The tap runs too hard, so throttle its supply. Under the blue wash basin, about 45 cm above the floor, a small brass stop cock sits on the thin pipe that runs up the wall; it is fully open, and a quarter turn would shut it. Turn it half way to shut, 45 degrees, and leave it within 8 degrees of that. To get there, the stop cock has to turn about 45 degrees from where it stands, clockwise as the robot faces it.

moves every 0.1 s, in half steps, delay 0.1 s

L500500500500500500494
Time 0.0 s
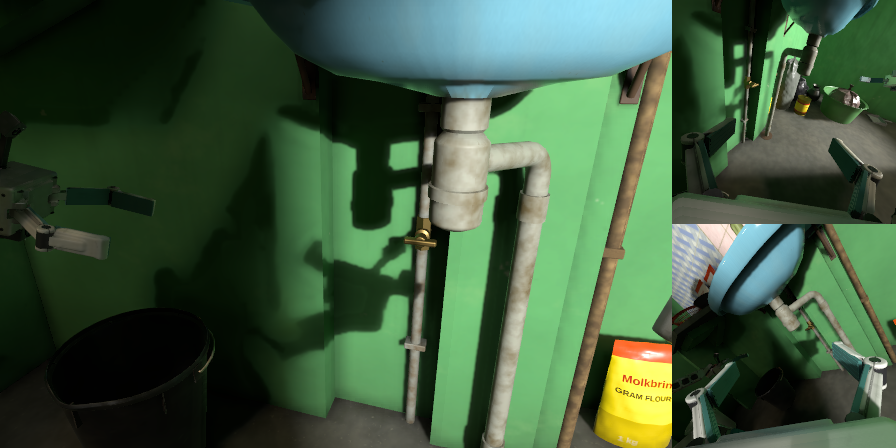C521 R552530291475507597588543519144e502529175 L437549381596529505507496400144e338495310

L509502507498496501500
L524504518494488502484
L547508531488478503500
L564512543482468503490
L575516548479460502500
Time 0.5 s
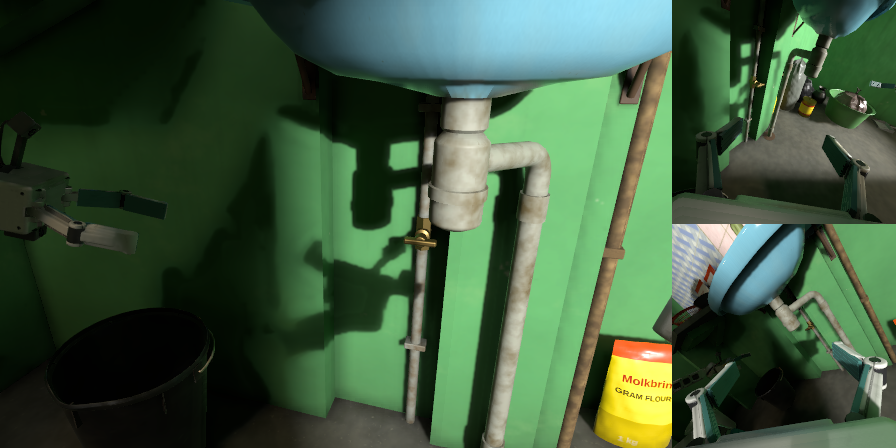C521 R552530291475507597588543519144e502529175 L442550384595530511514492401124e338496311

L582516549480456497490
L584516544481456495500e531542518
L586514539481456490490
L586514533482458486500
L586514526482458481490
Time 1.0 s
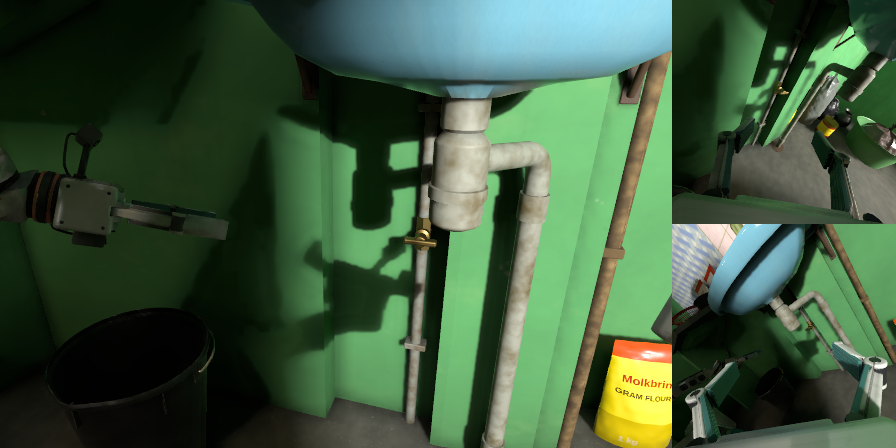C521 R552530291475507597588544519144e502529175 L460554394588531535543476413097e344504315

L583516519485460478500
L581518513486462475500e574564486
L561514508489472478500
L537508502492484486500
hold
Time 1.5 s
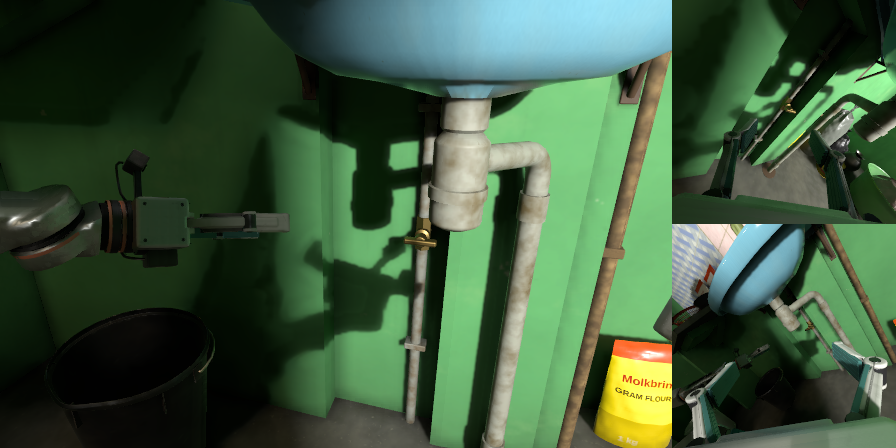C521 R552530291475507597588543519144e502529175 L476557397581522555558459430087e356516316

L509508501497496497490e492500529
L527508502494488490500e488502567
L546510501492482480480e509516567
L563512501489476472500e544534541
L568518499488474468490e572544515
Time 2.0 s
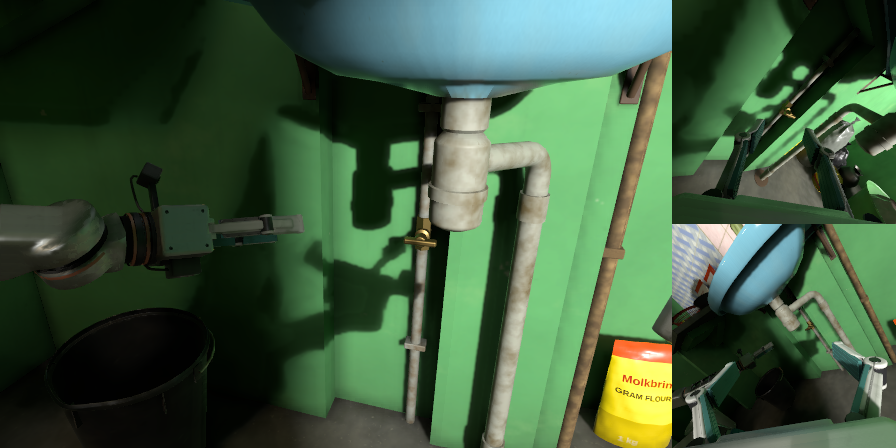C521 R552530291475507597588543519144e502529175 L482558398578517560560452436067e360519320

L574520501487472467500
L574522501487472467500
L556516501490480474500e570534513
L532510500494488485500e533516534
Le499500556
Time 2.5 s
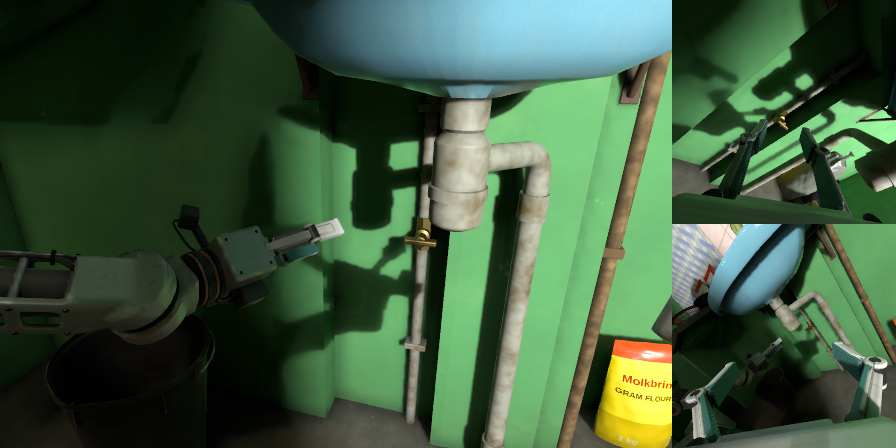C521 R552530291475507597588544519144e502529175 L496562398568506573557433452056e377528322

Le485494566
L505502502499498498494e494496562
L527512504494490490500e535512534
L553518509490480476500e581528509
L574524514488474468500e619536496
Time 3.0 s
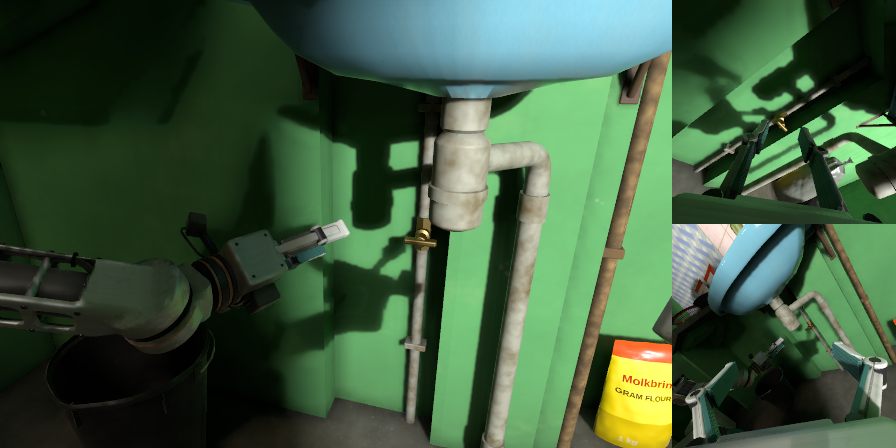C521 R552530291475507597588543519144e502529175 L498563398566505575556431454051e377529334

R500502500 L583528519485470467500e638534495
L588528526485470467500e647526509
L590530531483468468500e660514525
L593536539485466472500e673500541
R500500500 L593534545485466474500e683484540
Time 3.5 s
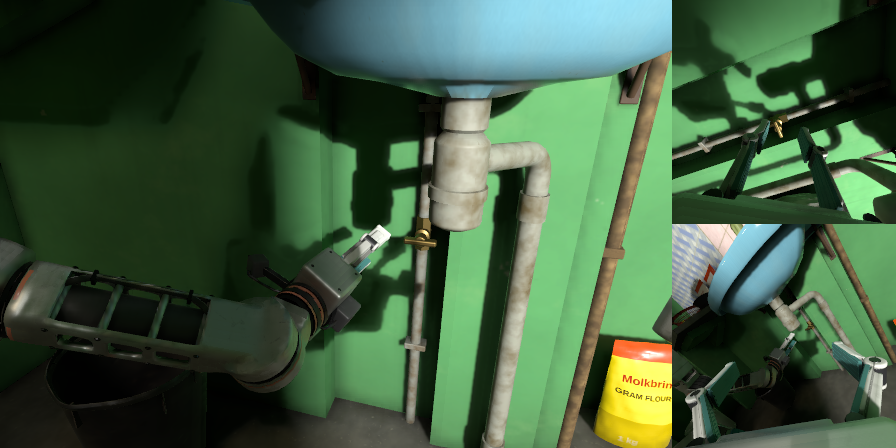C521 R552530291476507597588543519144e502529175 L515569403550499587545415473050e406535335

L580530544487470479500
L560524537490476487500
L535514523493486494500
L515508511495492498500
L503504503
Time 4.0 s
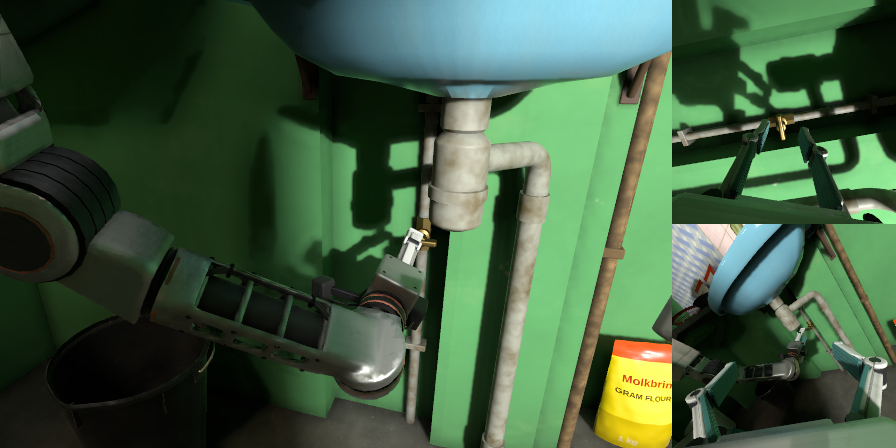C521 R552530291476507597588543519144e502529175 L531574411530499595536407487050e439530340

hold
hold
L516504518502502510500
L529508536505502517500
L542508559505502519500
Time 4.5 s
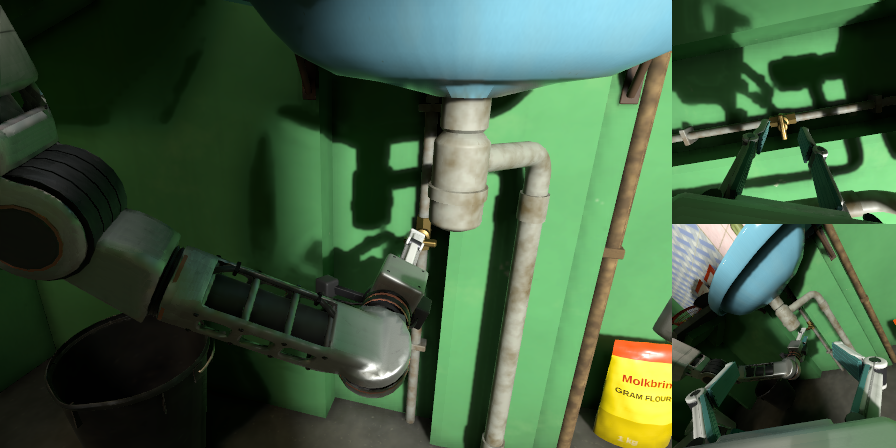C521 R552530291475507597588543519144e502529175 L532575412530500595538408488050e441530340

L539508566504500516500
L531504563502500510500
L520502550
L509502529
L505502513
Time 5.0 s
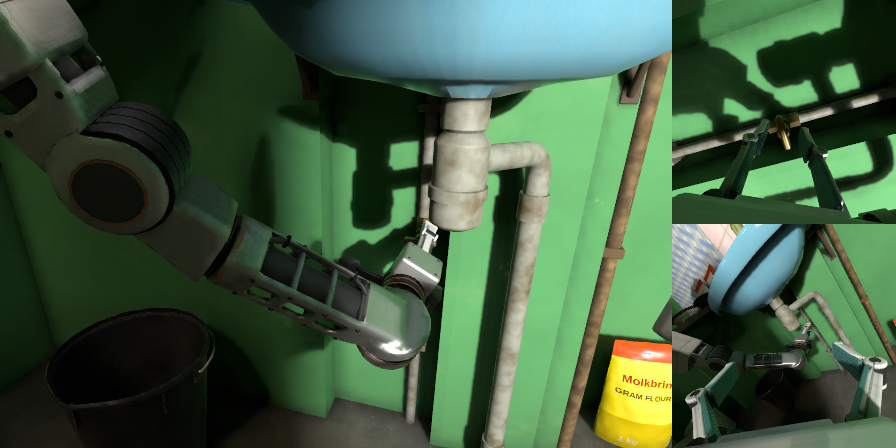C521 R552530291475507597588543519144e502529175 L539576425530500595546412485050e456522346

hold
L503500501500500500460
L500500500500500500460
L500500500500500500460
L500500500500500500460
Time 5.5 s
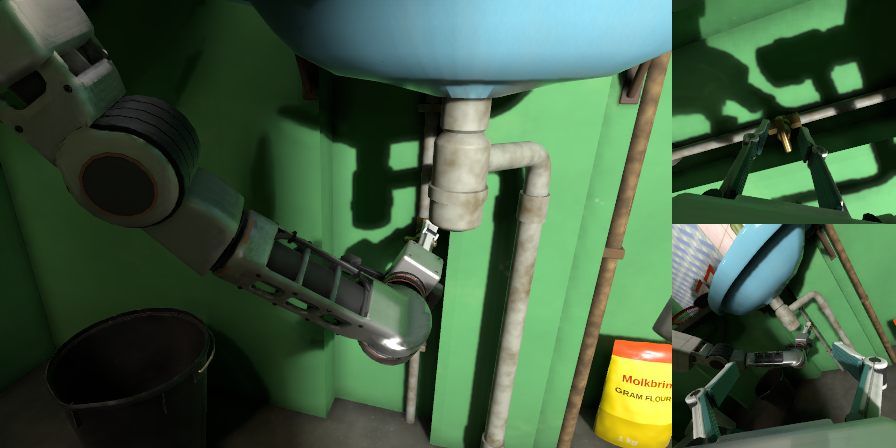C521 R552530291475507597588543519144e502529175 L539576426530500595546412485041e458521347

L500500500500500500470
hold
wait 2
L500500500506500515500
L500500500510500531500
L500500500515500550500
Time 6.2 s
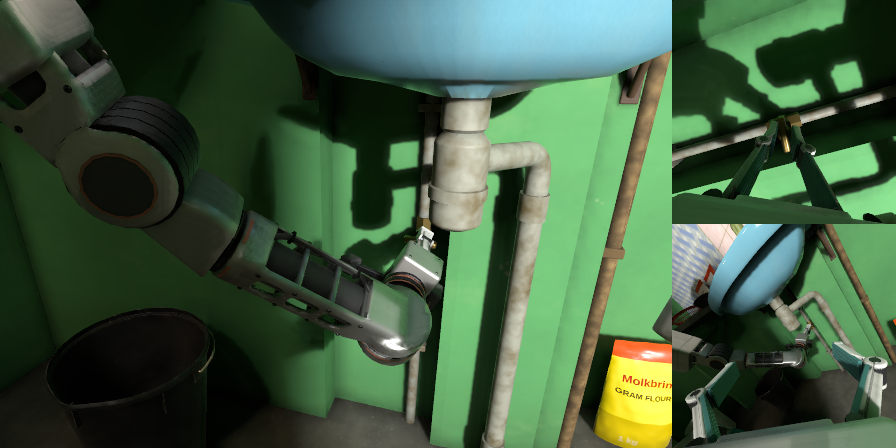C521 R552530291475507597588543519144e502529175 L539576425530500595549414484021e458521347

L500500500520500563500
L500500500523500568500
L500500500523500570500
L500500500520500561500
L500500500515500548500
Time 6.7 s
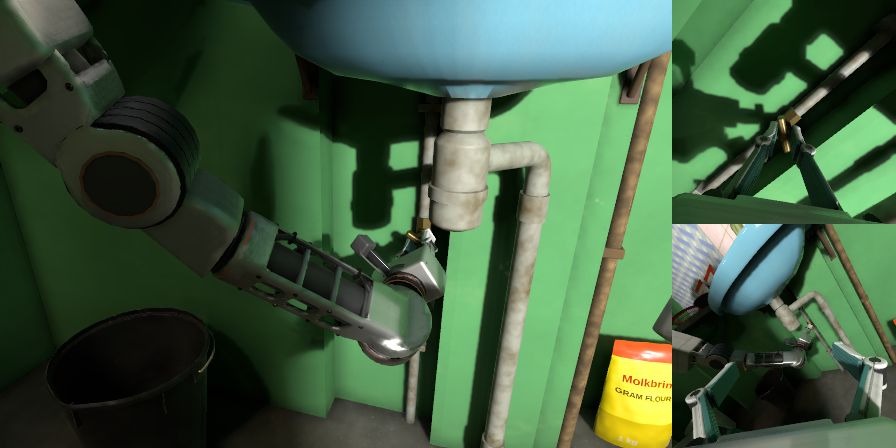C521 R552530291475507597588543519144e502529175 L539576425530500595581447474021e458521346

L500500500509500529500
hold
hold
hold
L500500500501500502529
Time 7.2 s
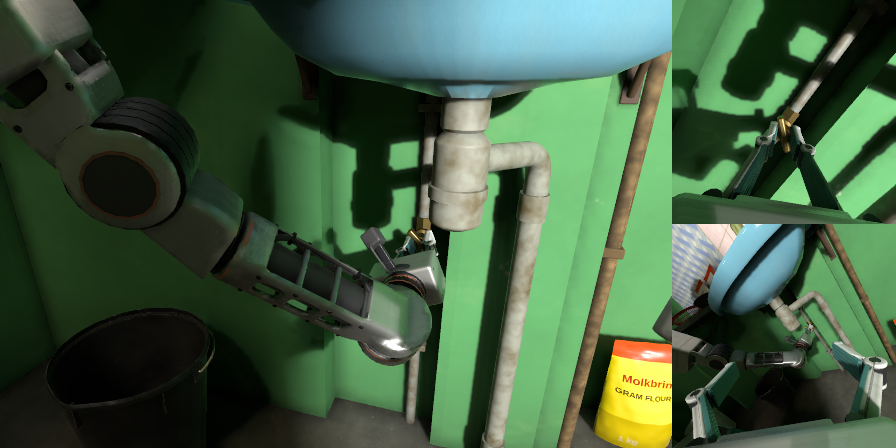C521 R552530291475507597588543519144e502529175 L539576425530500595588462472021e458521346

hold
hold
hold
L499500496
L493500477
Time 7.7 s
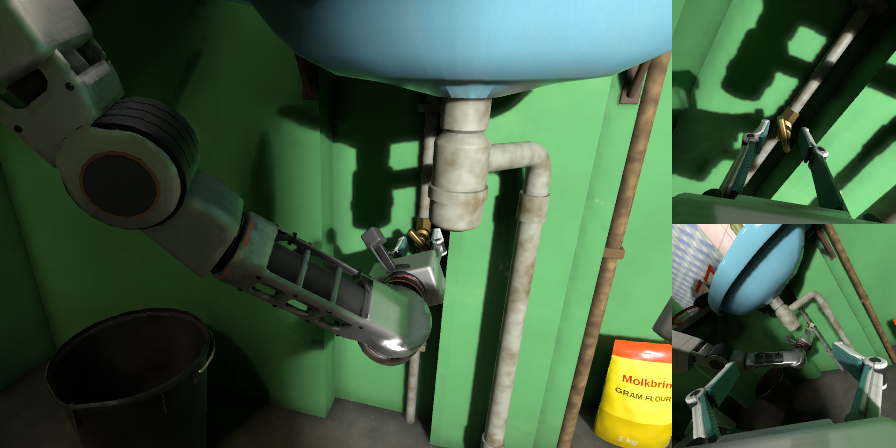C521 R552530291475507597588543519144e502529175 L539576426530500595588463472051e458521346

L485500452
L474500422
L470500407
L468500407e437534454
L473498420
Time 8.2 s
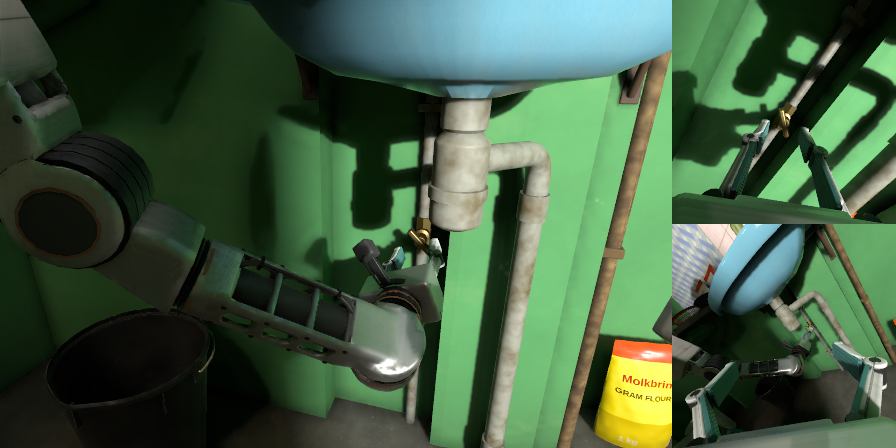C521 R552530291475507597588543519144e502529175 L536576415531501595588463472051e448527340

L482498449
L492500473
hold
hold
hold
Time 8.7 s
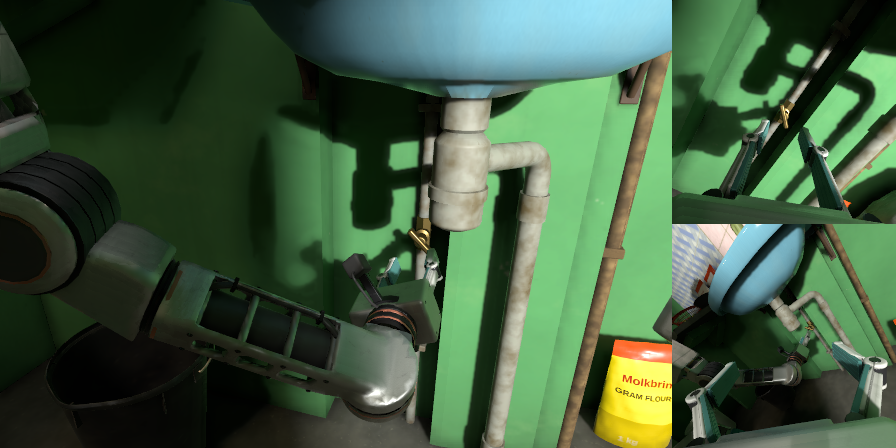C521 R552530291475507597588543519144e502529175 L532576404530500595588463472051e442530335

hold
hold
hold
hold
hold
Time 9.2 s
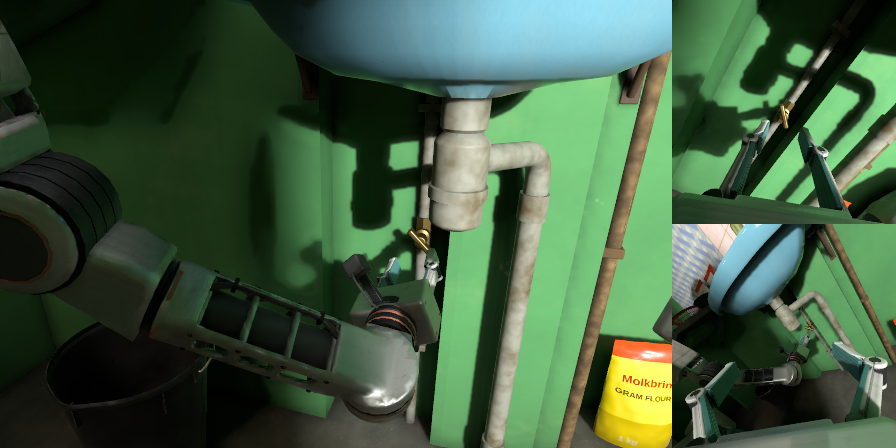C521 R552530291475507597588543519144e502529175 L532576404530500595588463472051e442530335

hold
hold
hold
hold
hold
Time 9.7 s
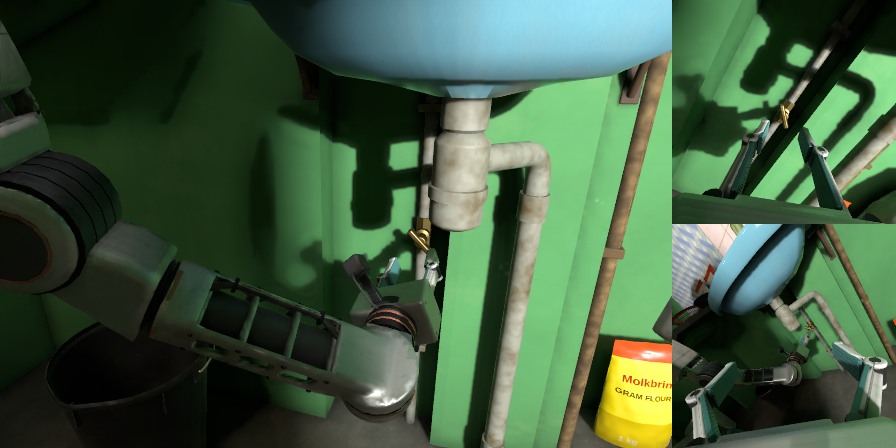C521 R552530291475507597588543519144e502529175 L532576404530500595588463472051e442530335

done
